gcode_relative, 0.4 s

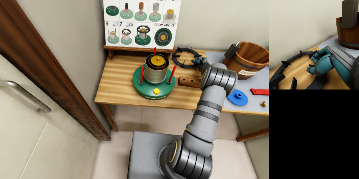R 698 -183 763, 70 50 -50, 58 -81 0, 23, tips 13 22 104, 18 57 106, 4 57 105. Base. Head 6 56. Camera 10 165 1365, 55 6 -83, 10 -99 0

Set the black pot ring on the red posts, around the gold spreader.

G91 G1 X0.7 Y0.0 Z-10.8 A0.0 B0.0 C0.0 S7.7
M100 (thumb) 0.1 4.7 0.0
M100 (index) 0.0 -6.8 0.1
M100 (middle) 0.0 -5.9 0.1
